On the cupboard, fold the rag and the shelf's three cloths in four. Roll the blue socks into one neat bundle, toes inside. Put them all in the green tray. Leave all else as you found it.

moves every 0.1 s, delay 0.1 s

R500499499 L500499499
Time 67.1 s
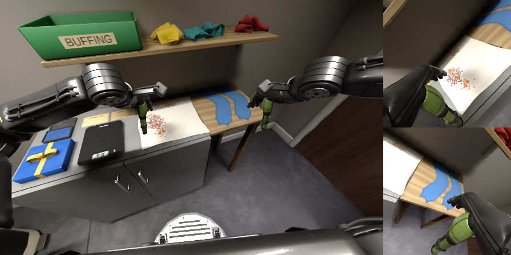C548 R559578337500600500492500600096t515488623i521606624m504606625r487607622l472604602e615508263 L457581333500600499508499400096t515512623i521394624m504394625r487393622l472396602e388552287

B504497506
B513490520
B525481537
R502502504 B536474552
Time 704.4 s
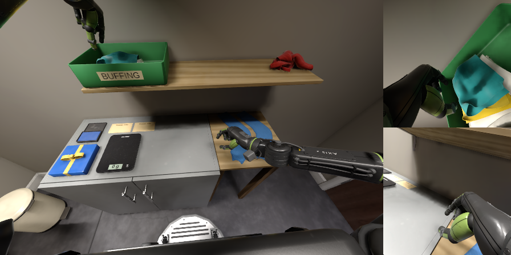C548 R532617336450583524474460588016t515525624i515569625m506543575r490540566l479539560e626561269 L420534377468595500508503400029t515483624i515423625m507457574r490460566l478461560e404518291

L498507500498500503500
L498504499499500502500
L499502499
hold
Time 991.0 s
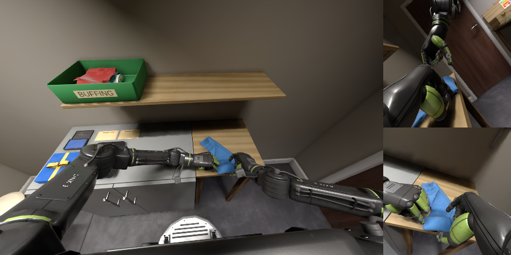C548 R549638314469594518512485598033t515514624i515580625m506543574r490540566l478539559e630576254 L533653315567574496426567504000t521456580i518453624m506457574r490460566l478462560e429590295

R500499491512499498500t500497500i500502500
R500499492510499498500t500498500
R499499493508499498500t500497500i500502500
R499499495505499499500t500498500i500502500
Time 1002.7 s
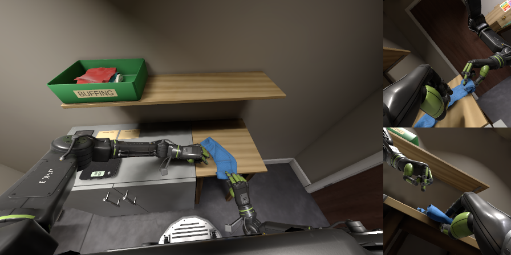C548 R547656311472533590497406534003t515533625i515559627m506543574r490540566l479539559e611608244 L520641319567574496426567504000t521456580i518453624m506457574r490460566l478462560e417579296

Rt500508499
Rt500504499i501493498
Rt501509497i502486496m500500499r500500499
Rt501513495i503482494m500500497r500500497l500500498
Rt501516495i503481494
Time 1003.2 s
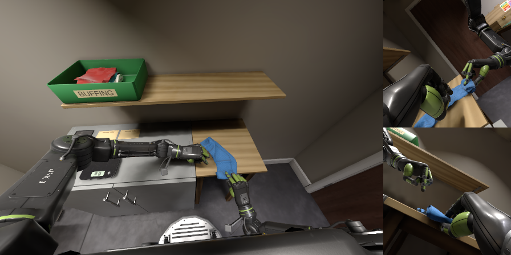C548 R547655311472533590497406534001t515534625i516556627m506543574r490540566l479539559e611608244 L520641319567574496426567504000t521456580i518453624m506457574r490460566l478462560e417579296

Rm500500497r500500497l501500497
Rm500500497r500500497
Rm500500497r500500497l501501497
Rm500500497r500500497
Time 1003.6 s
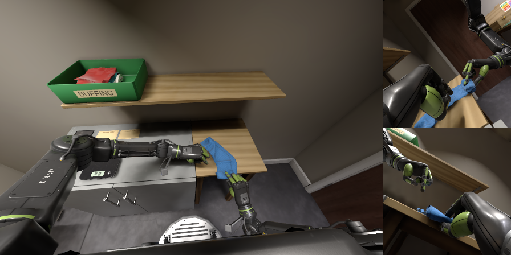C548 R548655311472533590497406533000t516534625i517556627m506543570r490540562l479539556e611608244 L520641319567574496426567504000t521456580i518453624m506457574r490460566l478462560e417579296

Rm500500497r500500497l500500498
Rm500500497r500501497l500500498
Rm500500497
R499499499498500499500l500501499
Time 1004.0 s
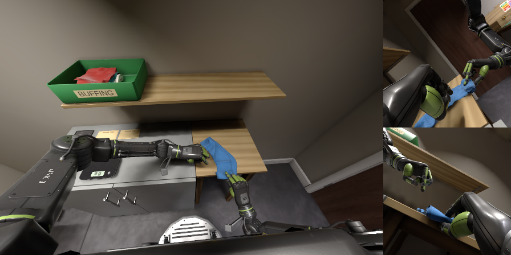C548 R548655311472533590497406533000t516534625i517556627m506543566r491540558l479540553e611608244 L520641319567574496426567504000t521456580i518453624m506457574r490460566l478462560e417579296

R499498499496499499500m500501498r499501499l500501499
R499496499493499499500r499501499
R500494499491500499500m500501499l500501499
R499493499491500499500m500501499r500501499
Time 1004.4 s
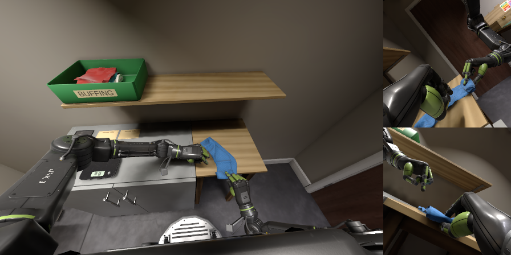C548 R547655311471538588496408539001t516534625i517556627m506544563r490541557l479541552e613606244 L520641319567574496426567504000t521456580i518453624m506457574r490460566l478462560e417579296

R499493500490500499500
R500493500490499499500r500501499
R500493500490499499500r500501499
R500494501489500499500
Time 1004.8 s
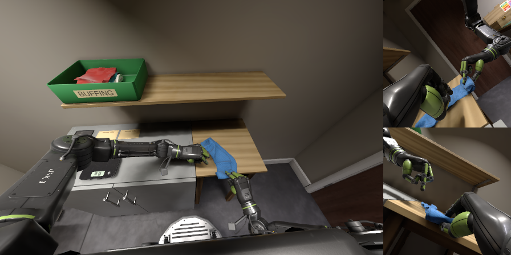C548 R548653311472553580494416554001t516534625i517555627m506545563r490542556l478542551e618600244 L520641319567574496426567504000t521456580i518453624m506457574r490460566l478462560e417579296

R500494502489500499500
R500494502489499498500
R499494502488499498500
R499494503487499499500
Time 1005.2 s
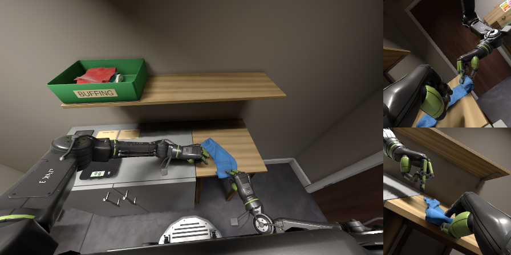C548 R548651312473567569492427568001t515534625i517555627m506545563r490543556l478542551e623595245 L520641319567574496426567504000t521456580i518453624m506457574r490460566l478462560e417579296

R500494503486498499500
R500494503486498498500
R500495503486499498500
R500495504486499498500
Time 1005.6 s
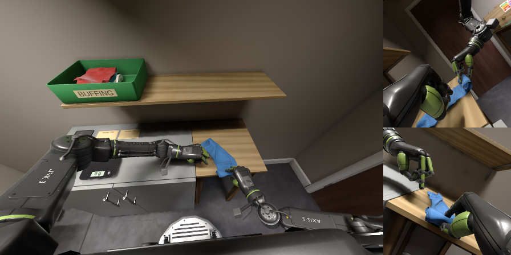C548 R548650313473581552490444582001t515533625i517554626m506545563r490543556l478542551e626588247 L520641319567574496426567504000t521456580i518453624m506457574r490460566l478462560e417579296

R499495504486498498500
R499496504485498498500
R500496504485499498500
R500496504485499498500
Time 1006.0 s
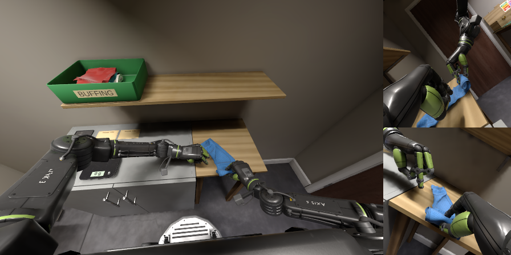C548 R548649314475591532487464592001t515533625i517554626m506545563r490543556l478542551e628582251 L520641319567574496426567504000t521456580i518453624m506457574r490460566l478462560e417579296

R500497503486499498500
R500498503486499498500
R500498503486499498500
R500499504485499497500
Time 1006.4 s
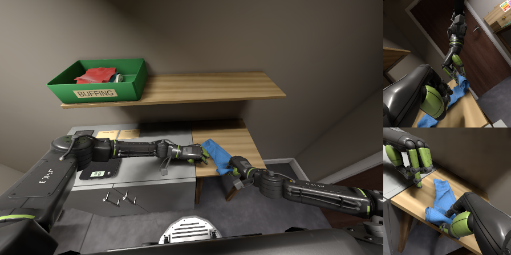C548 R548648315477596514485482597001t515533625i517554626m506545563r490543556l478542551e629578256 L520641319567574496426567504000t521456580i518453624m506457574r490460566l478462560e416579296

R500499504485499497500
R499499504484499497500
R499500504483500497500
R499500504483500497500e492498522
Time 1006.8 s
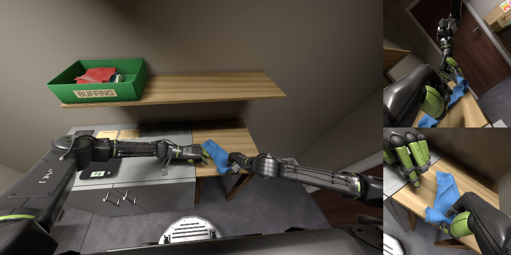C548 R549648317481598491483506598001t515533625i517553626m506545563r490543556l478542551e627577263 L520641319567574496426567504000t521456580i518453624m506457574r490460566l478462560e416579296

R500500504482499497500
R500500505482499496500
R499501504482499496500
R499501504483499497500
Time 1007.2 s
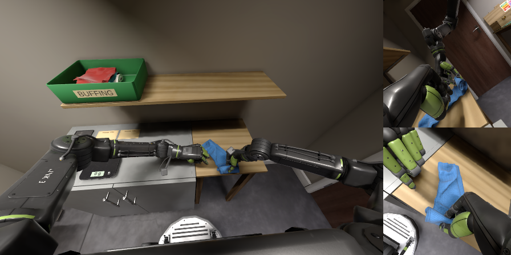C548 R549649318486591461483536592001t515533625i517553626m506545563r490543556l478542551e624576272 L520641319567574496426567504000t521456580i518453624m506457574r490460566l478462560e416579296

R500501504483499497500
R500501504484499496500
R499501504485499496500
R499501503486499497500
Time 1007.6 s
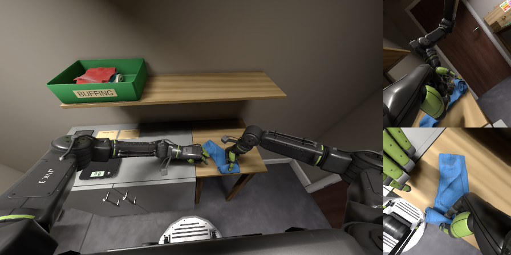C548 R549649319491579439484559579001t515533625i517553626m506545563r490543556l478542551e617578281 L520641319567574496426567504000t521456580i518453624m506457574r490460566l478462560e416579296

R499501502488499497500
R500500502490500497500
R499500501491500498500
R499500501493499499500 L501499498
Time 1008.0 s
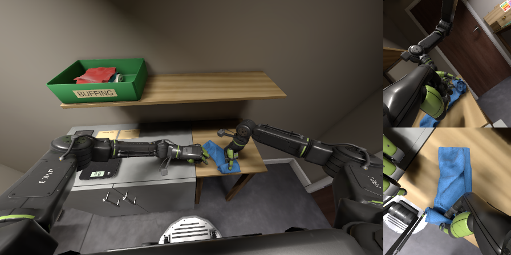C548 R549649320494568427486572568001t515533625i517553626m506545563r490543556l478542551e611581287 L520641319567574496426567504000t521456580i518453624m506457574r490460566l478462560e417579295

R499500500496499499500 L502498498
R500500499498500499500 L504497497
R500500497498500499500 L506496497
R500500496 L508496496
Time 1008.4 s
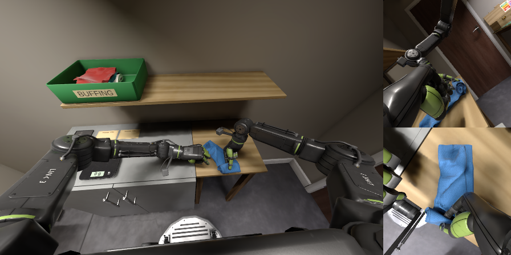C548 R549649320495562422486577562001t515533625i517553626m506545563r490543556l478542551e608582289 L522641318567574496426567504000t521456580i518453624m506457574r490460566l478462560e417579296

R499499495 L509496496
R499499494499500500500 L510496496
R499500494 L510495496
R499500494499500499500 L509495496
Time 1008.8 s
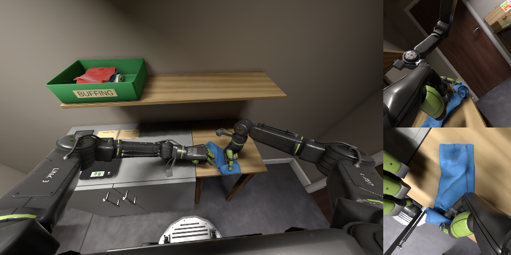C548 R549650318495561421486578561001t515533625i517553626m506545563r490543556l478542551e608582289 L525640317567574496426567504000t521456580i518453624m506457574r490460566l478462560e419580296

R499499494 L509496496
R499499494499500500500 L508496496
R500499495 L507496497
R499499496 L505497498
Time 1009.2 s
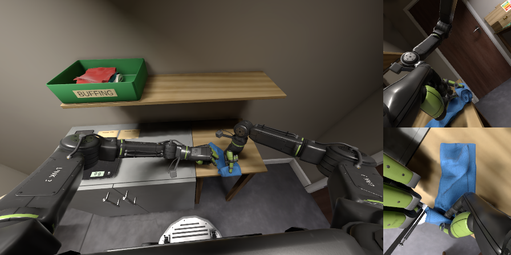C548 R549650316496560420487579560001t515533625i517553626m506545563r490543556l478542551e609582289 L530638316567574496426567504000t521456580i518453624m506457574r490460566l478462560e421580297

R499499497 L502498498
hold
hold
L500499499
L500499499
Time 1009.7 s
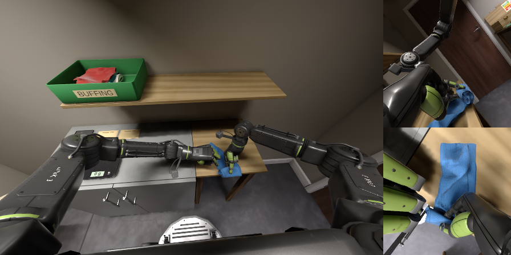C548 R549650315496560420487579560001t515533625i517553626m506545563r490543556l478542551e609582288 L531637315567574496426567504000t521456580i518453624m506457574r490460566l478462560e422580297

hold
R499499499500501500500 L497499499
R498499499 L494498500
R497499500500502500500 L490497500
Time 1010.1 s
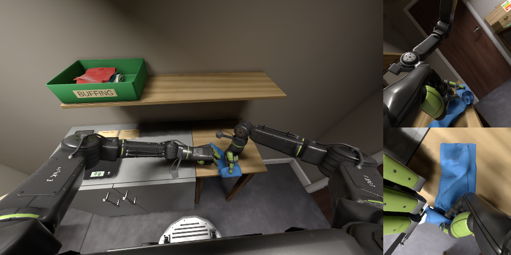C548 R549650315495560420487579560001t515533625i517553626m506545563r490543556l478542551e609582288 L531638315567574496426567504000t521456580i518453624m506457574r490460566l478462560e422580297

R496499501500504500500 L487497500
R496499501500505500500 L484497501
R495498502500506500500 L484497501
R494498503500507500500 L486497501
